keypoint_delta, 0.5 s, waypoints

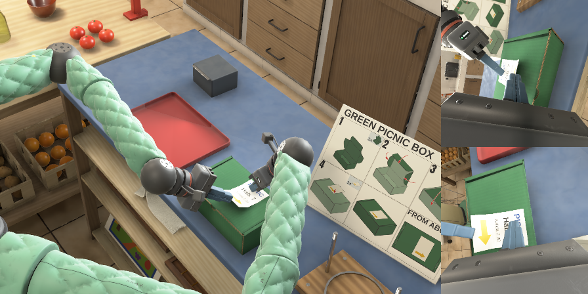R 114 1163 1106, -41 86 31, 74 12 66, 0. L 39 1147 1053, 81 55 20, -46 81 -35, 0. Base. Camera 1260, 1 68 74, 100 -2 0

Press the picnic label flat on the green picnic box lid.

R500502500500500500500500500 L498507499501498501497506497 B500500500
